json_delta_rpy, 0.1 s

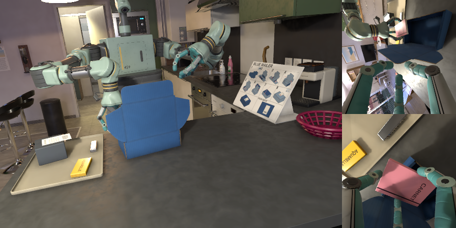R 477 -245 122, 0 0 -100, -7 100 0, 88, tips 0 -49 146, 49 24 147, -47 23 147. L 595 16 318, -8 -80 -59, -42 56 -71, 29, tips 0 23 147, 20 -11 146, -19 -11 146. Base. Camera 1443 -477 451, -85 43 -30, 48 87 -9

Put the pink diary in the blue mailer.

{"right": {"position": {"x": 3.5, "y": 22.6, "z": -2.2}, "rotation": {"roll": 0.0, "pitch": 0.1, "yaw": -1.5}, "grip": 0.51}, "left": {"grip": 0.21}}
